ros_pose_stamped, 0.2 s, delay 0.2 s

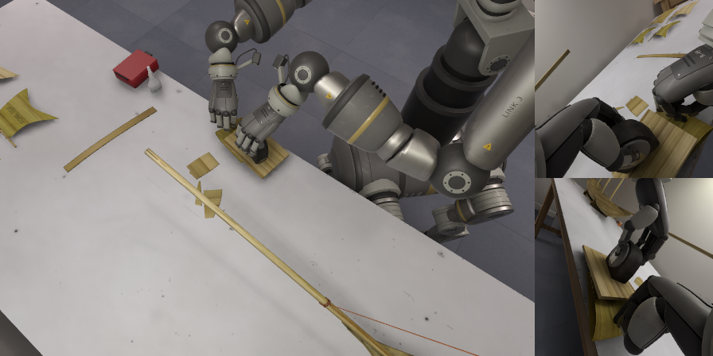R 579 32 765, 2 22 -98, 9 97 22, 0, tips 18 37 67, 16 33 100, 5 37 62, -9 33 56, -19 33 50. L 538 106 818, 8 -9 -99, -92 -39 -4, 26, tips 13 -19 104, 17 -58 105, 3 -58 105, -11 -57 102, -24 -57 92. Camera 578 566 1466, -8 -48 -87, -99 14 1
right_pose: {position: {x: 0.5788, y: 0.0322, z: 0.7652}, orientation: {x: 0.046, y: 0.993, z: 0.111, w: 0.007}}
right_gripper: {position: 0.0000}
right_thumb: {thumb_x: 0.0179, thumb_y: 0.0368, thumb_z: 0.0674}
right_index: {index_x: 0.0159, index_y: 0.0330, index_z: 0.1004}
right_middle: {middle_x: 0.0053, middle_y: 0.0370, middle_z: 0.0621}
right_ring: {ring_x: -0.0086, ring_y: 0.0334, ring_z: 0.0560}
right_little: {little_x: -0.0186, little_y: 0.0328, little_z: 0.0499}
left_pose: {position: {x: 0.5378, y: 0.1062, z: 0.8179}, orientation: {x: 0.833, y: -0.550, z: 0.058, w: 0.013}}
left_gripper: {position: 0.0257}
left_thumb: {thumb_x: 0.0130, thumb_y: -0.0193, thumb_z: 0.1043}
left_index: {index_x: 0.0169, index_y: -0.0576, index_z: 0.1051}
left_middle: {middle_x: 0.0026, middle_y: -0.0576, middle_z: 0.1051}
left_ring: {ring_x: -0.0109, ring_y: -0.0573, ring_z: 0.1018}
left_little: {little_x: -0.0243, little_y: -0.0569, little_z: 0.0918}

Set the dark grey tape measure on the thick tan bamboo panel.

right_pose: {position: {x: 0.5763, y: 0.0259, z: 0.7476}, orientation: {x: 0.046, y: 0.994, z: 0.103, w: 0.003}}
right_thumb: {thumb_x: 0.0173, thumb_y: 0.0369, thumb_z: 0.0671}
right_index: {index_x: 0.0159, index_y: 0.0325, index_z: 0.1010}
right_middle: {middle_x: 0.0053, middle_y: 0.0370, middle_z: 0.0620}
right_ring: {ring_x: -0.0087, ring_y: 0.0339, ring_z: 0.0567}
right_little: {little_x: -0.0186, little_y: 0.0328, little_z: 0.0498}
left_pose: {position: {x: 0.5398, y: 0.1081, z: 0.8109}, orientation: {x: 0.831, y: -0.549, z: 0.077, w: 0.028}}
left_gripper: {position: 0.0111}
left_thumb: {thumb_x: 0.0130, thumb_y: -0.0583, thumb_z: 0.0853}
left_index: {index_x: 0.0168, index_y: -0.0355, index_z: 0.0971}
left_middle: {middle_x: 0.0035, middle_y: -0.0472, middle_z: 0.1012}
left_ring: {ring_x: -0.0103, ring_y: -0.0517, ring_z: 0.1001}
left_little: {little_x: -0.0238, little_y: -0.0545, little_z: 0.0916}
